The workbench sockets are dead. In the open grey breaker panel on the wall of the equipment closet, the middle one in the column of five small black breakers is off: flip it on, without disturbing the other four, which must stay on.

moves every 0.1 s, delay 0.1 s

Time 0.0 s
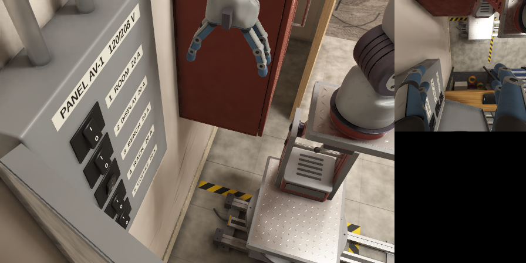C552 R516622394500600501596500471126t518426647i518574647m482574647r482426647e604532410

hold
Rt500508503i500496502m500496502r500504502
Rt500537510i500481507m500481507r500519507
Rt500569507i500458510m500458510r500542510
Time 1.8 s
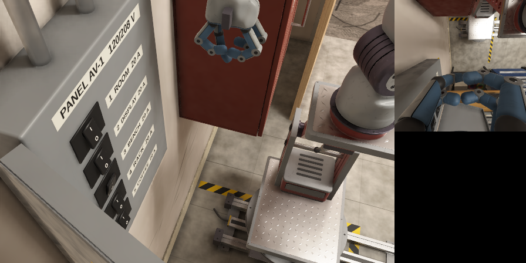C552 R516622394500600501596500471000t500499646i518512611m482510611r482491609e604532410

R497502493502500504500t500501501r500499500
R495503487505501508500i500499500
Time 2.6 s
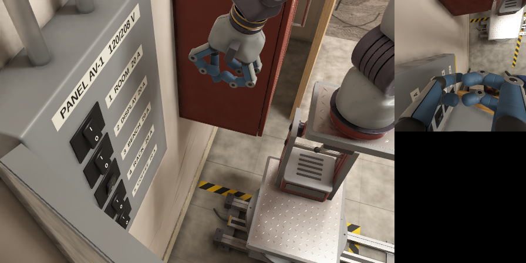C552 R510625381472595517590532471000t500500647i518511608m482511608r482489608e606532409

R490507474507500517500
R489508474507500517500
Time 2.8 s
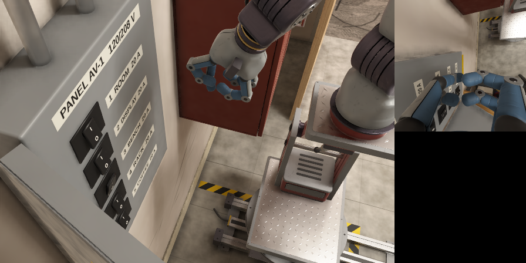C552 R507626376460589522586545474000t500500647i518511608m482511608r482489608e604532407

R489508474507500517500
R489508475507500518500
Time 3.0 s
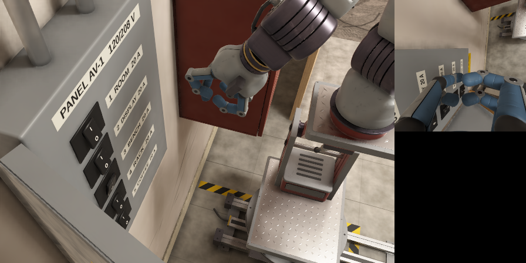C552 R505628370450582527579556476000t500500647i518511608m482511608r482489608e601532405

R489509475507500518500
R489509476507499518500
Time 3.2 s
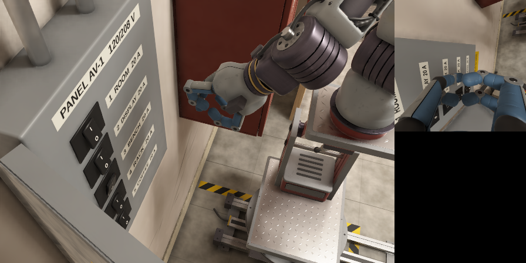C552 R502629365440574531572567480000t500500647i518511608m482511608r482489608e598533400

R489509476506499518500
R489509477506499518500
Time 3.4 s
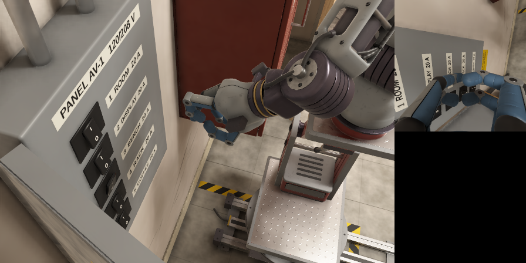C552 R499631360431564534562576484000t500500647i518511608m482511608r482489608e593534394

R489509478506499518500
R489509478506499518500
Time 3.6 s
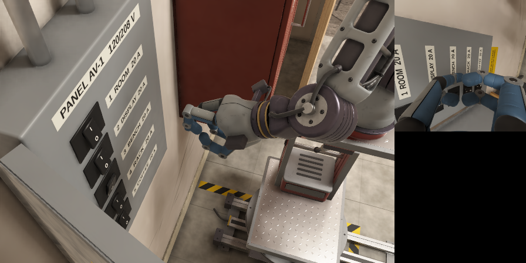C552 R497632355423553536552584488000t500500647i518511608m482511608r482489608e589536387

R490509479505498518500
R489510479505498518500
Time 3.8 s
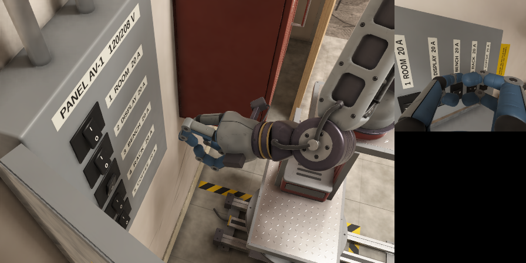C552 R494633350416541537541591492000t500500647i518511608m482511608r482489608e585540378

R490510480506498519500
R490510479506498519500
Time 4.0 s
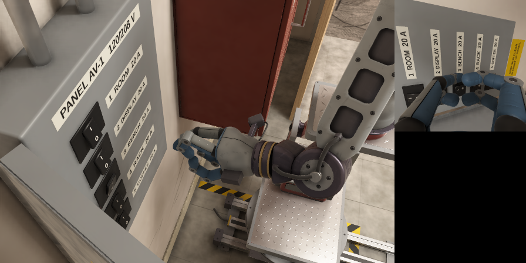C552 R491635344410525537525597496000t500500647i518511608m482511608r482489608e578547366

R489510480505498518500
R488510481505498518500
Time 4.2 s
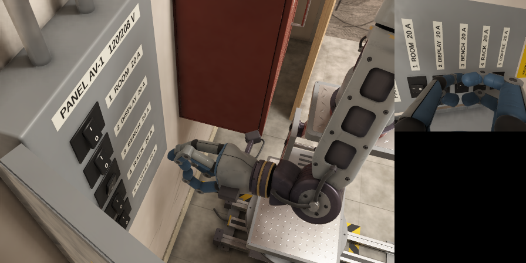C552 R490637341408514536515599500000t500500647i518511608m482511608r482489608e576550361

R487510482505497518500
R487511482505497518500
